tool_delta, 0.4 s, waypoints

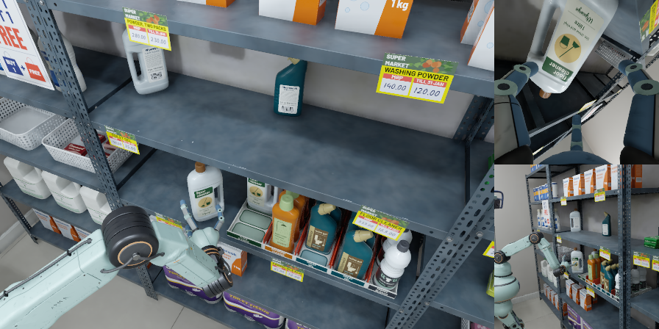R -167 930 742, -31 -1 95, -95 0 -31, 132, tips 0 -71 146, 66 38 147, -65 38 147. Base. Camera 1071, 0 69 72, 100 0 0

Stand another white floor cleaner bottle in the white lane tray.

R500498505500500500494t500500500i496497500m504498500
